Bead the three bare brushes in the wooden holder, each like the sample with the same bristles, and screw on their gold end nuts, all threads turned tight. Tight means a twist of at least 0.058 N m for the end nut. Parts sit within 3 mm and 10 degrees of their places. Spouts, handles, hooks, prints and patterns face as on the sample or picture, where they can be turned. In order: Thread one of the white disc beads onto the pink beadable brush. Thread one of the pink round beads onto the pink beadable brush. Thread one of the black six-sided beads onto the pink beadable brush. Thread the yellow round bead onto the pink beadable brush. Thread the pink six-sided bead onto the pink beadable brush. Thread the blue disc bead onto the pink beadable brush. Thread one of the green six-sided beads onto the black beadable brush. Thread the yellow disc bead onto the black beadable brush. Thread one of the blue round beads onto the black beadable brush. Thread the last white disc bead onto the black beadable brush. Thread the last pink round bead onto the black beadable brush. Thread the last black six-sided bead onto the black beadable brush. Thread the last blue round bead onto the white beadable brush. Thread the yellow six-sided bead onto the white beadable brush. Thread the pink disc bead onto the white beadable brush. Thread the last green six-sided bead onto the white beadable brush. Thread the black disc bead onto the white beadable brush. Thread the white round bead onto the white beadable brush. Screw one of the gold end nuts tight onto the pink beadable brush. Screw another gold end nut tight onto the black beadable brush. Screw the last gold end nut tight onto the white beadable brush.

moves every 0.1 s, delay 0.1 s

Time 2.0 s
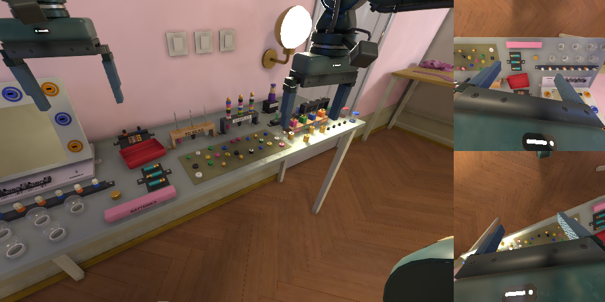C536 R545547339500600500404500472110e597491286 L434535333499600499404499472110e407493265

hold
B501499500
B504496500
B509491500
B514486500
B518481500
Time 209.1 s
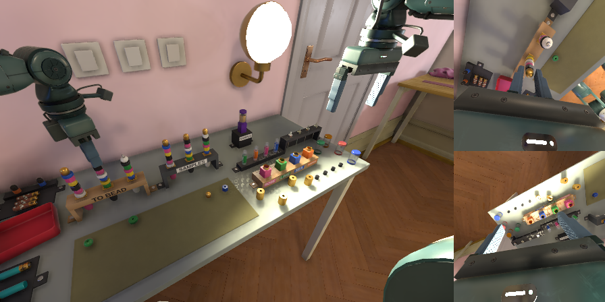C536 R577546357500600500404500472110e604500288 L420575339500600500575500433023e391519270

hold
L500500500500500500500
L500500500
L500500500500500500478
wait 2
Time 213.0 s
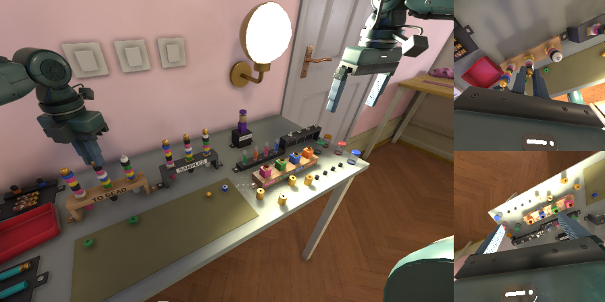C536 R577546357500600500404500472110e604500288 L420575339500600500596500474015e389531272

hold
L500502500500500500500
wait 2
L500502500500500500510
L499502500500500500508
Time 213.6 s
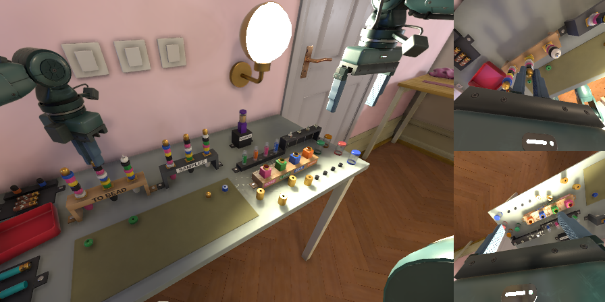C536 R577546357500600500404500472110e604500288 L420575339500600500596500471015e389531272

hold
L500500500
L501500500500495500500
L500500500500476500500e501495501
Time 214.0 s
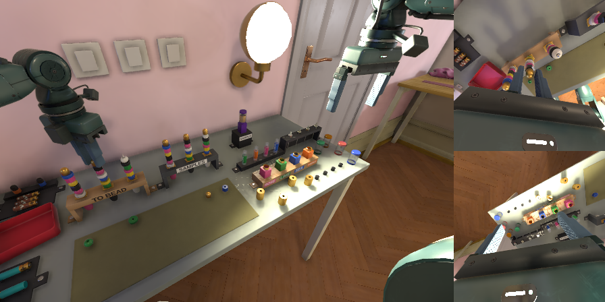C536 R577546357500600500404500472110e604500288 L420576339500600500596500471023e389531271

L500499500499455500500
L500498500500444500500
L501499500500443500500
L500500500500441500500e501497501
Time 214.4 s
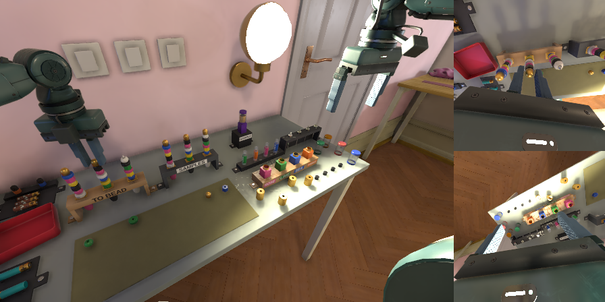C536 R577547357500600500404500472110e604500288 L420576339500600500597500523023e389530271

L500500500499441500500
L500499500500441499500e500495499
L500499500500441499500
L500500500500442500500
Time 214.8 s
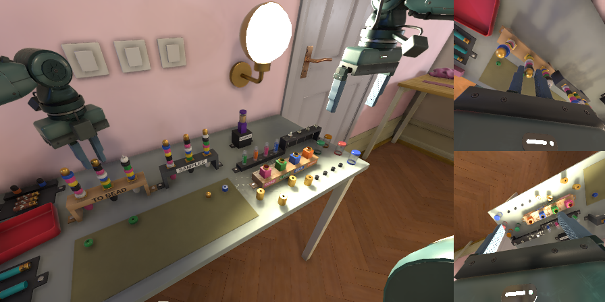C536 R577547357500600500404500472110e605500288 L420575339500600500539500592023e389528271

L500501500499442500500e501496500
L500500500499442500500
L500499500500442499500
L500500500500441500500e500497499
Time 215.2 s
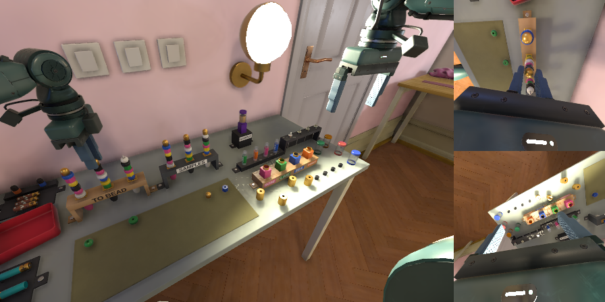C536 R577547357500600500404500472110e605500288 L420576339500600500468500595023e389528271

L500500500500441500500
L500500500500442500500
L500500500500442499500e500497499
L500500500500441499500
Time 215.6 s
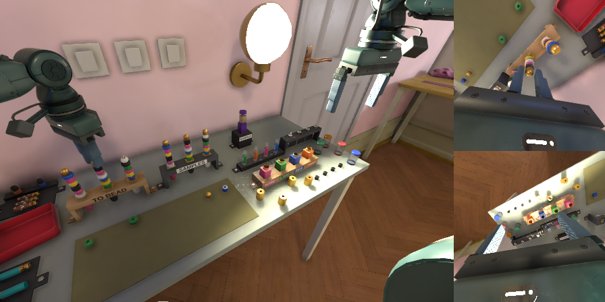C536 R577547357500600500404500472110e605500288 L420575339500600500408500540023e389527271

L500500500500441499500e501493499
L500500500500442500500
L500500500499442500500
L501500500500441499500
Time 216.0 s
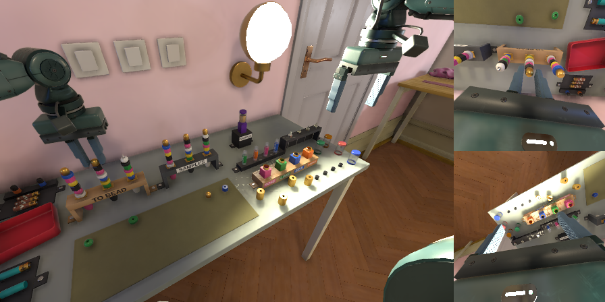C536 R577546357500600500404500472110e605500288 L420575339500600500414500449023e390524271

L500500500500441499500e501493499
L500500500500442500500
L500499501500442500500
L500500500500441499500
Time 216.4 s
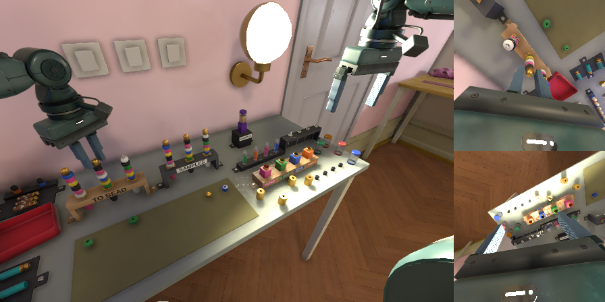C536 R577546357500600500404500472110e604500288 L420575339500600500470500405023e390522270

L500500500500441499500e501494499
L500500500500441500500
L500499500500446500500
L500500500500465500500
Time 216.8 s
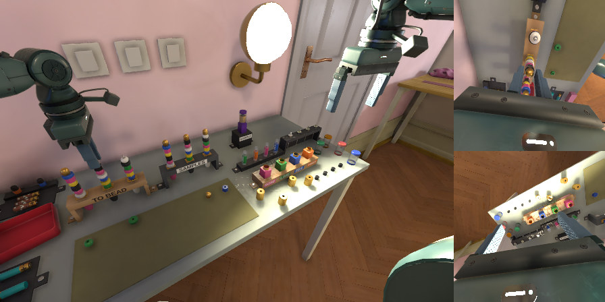C536 R577547357500600500404500472110e605500288 L420575339500600500551500414023e391520270

hold
L500500500500498500500
hold
L500500500500500500477
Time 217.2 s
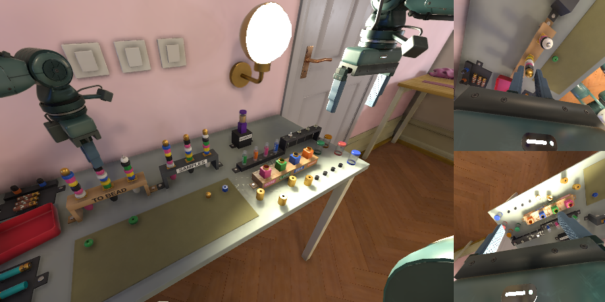C536 R577547357500600500404500472110e605500288 L420575339500600500575500434023e391520270

hold
hold
hold
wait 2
L500501500500523500500e500500500
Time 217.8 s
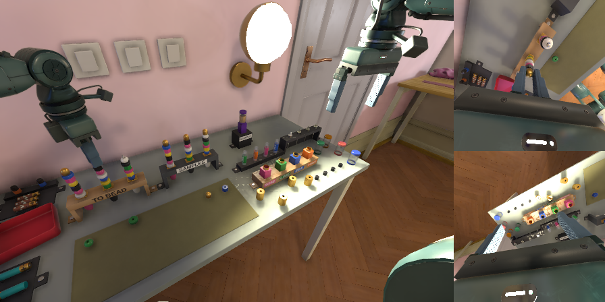C536 R577547357500600500404500472110e605500288 L420575339499600500575501434016e391520270

L500501500500546500500
L499501500500557500500
L499502500500558500500e498506500
L499502500500559500500
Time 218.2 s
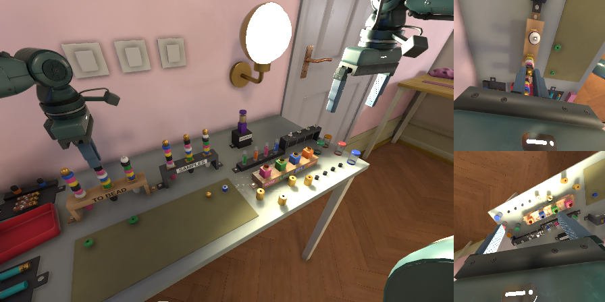C536 R577547357500600500404500472110e605500288 L420575339500600500532500405015e390521270

L499502500500559501500
L499503501501558501500e499504501
L500503501501558501500
L500503500500559500500
